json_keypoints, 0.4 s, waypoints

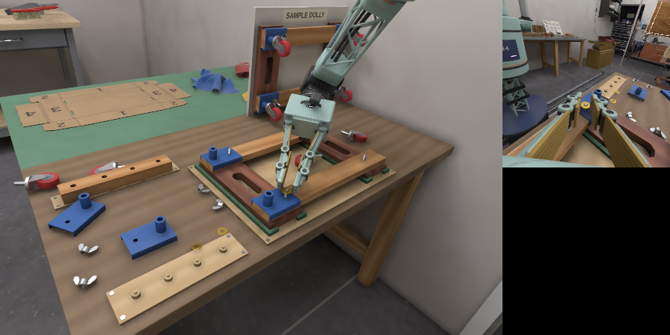R 748 -38 891, -51 76 -40, 83 56 1, 22. Base. Camera 358 417 1297, 64 -55 -54, -62 -78 7
{"arm": {"points": [809.4, -130.0, 939.0, 731.0, -49.9, 891.3, 765.5, -26.8, 891.6]}, "base": [0.0, 0.0, 0.000]}

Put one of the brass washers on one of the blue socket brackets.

{"arm": {"points": [809.0, -129.9, 929.0, 732.2, -48.9, 881.1, 763.8, -27.7, 881.3]}}
